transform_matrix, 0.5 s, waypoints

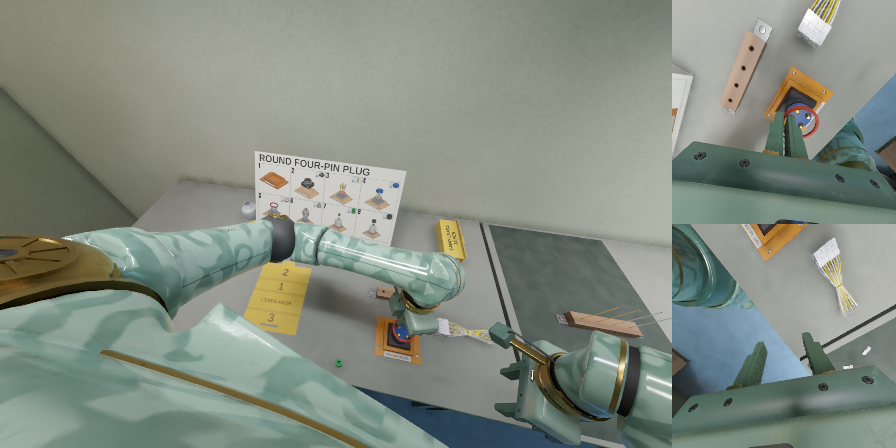R 281 -217 130, 0 1 -100, 100 -9 0, 50. L 332 -22 82, -1 0 -100, -82 -57 0, 4. Base. Head 28 50. Camera 117 36 621, 56 30 -77, 47 -88 0
right matrix: 0.090 0.996 0.001 0.281 0.996 -0.090 0.006 -0.217 0.006 0.000 -1.000 0.130; gripper: 0.050
left matrix: 0.566 -0.825 -0.008 0.332 -0.825 -0.566 0.005 -0.022 -0.008 0.004 -1.000 0.082; gripper: 0.004
base: 0.000 0.000 0.000
head: 0.494 0.879

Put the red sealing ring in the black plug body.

right matrix: 0.090 0.996 0.001 0.281 0.996 -0.090 0.006 -0.217 0.006 0.001 -1.000 0.130
left matrix: 0.566 -0.825 -0.005 0.333 -0.825 -0.566 0.000 -0.023 -0.003 0.005 -1.000 0.075; gripper: 0.000
